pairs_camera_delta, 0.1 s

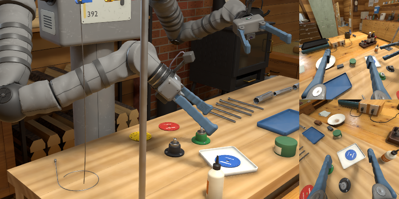R 157 51 1056, 75 64 18, -6 33 -94, 124. L 373 -177 1254, 25 56 -79, -96 24 -13, 124. Camera 526, 2 -94 -33

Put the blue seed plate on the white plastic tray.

done
